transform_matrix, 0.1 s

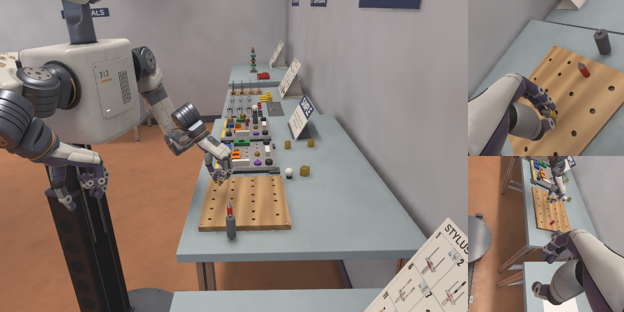R 295 -381 254, 0 1 -100, 26 97 1, 39, tips 15 20 124, 24 74 126, 6 74 125, -10 40 66, -22 39 59. L 399 81 82, 0 2 -100, -100 6 0, 8, tips 15 -35 124, 24 -58 126, 6 -58 124, -10 -43 56, -22 -42 51. Base. Camera 792 -872 589, -31 87 -39, 95 31 -5
right matrix: -0.967 0.256 -0.002 0.295 0.256 0.967 0.006 -0.381 0.003 0.005 -1.000 0.254; gripper: 0.039; thumb: 0.015 0.020 0.124; index: 0.024 0.074 0.126; middle: 0.006 0.074 0.125; ring: -0.010 0.040 0.066; little: -0.022 0.039 0.059
left matrix: -0.056 -0.998 0.000 0.399 -0.998 0.056 0.017 0.081 -0.017 0.001 -1.000 0.082; gripper: 0.008; thumb: 0.015 -0.035 0.124; index: 0.024 -0.058 0.126; middle: 0.006 -0.058 0.124; ring: -0.010 -0.043 0.056; little: -0.022 -0.042 0.051
base: 0.000 0.000 0.000

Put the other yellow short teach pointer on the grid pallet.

right matrix: -0.967 0.256 -0.002 0.295 0.256 0.967 0.005 -0.381 0.003 0.004 -1.000 0.254; thumb: 0.015 0.019 0.124; index: 0.023 0.074 0.126; middle: 0.007 0.074 0.125; little: -0.021 0.040 0.059
left matrix: 0.111 -0.994 0.005 0.407 -0.993 -0.111 0.027 0.117 -0.026 -0.008 -1.000 0.086; gripper: 0.000; thumb: 0.017 -0.045 0.121; index: 0.023 -0.051 0.124; middle: 0.006 -0.054 0.123; little: -0.021 -0.042 0.051
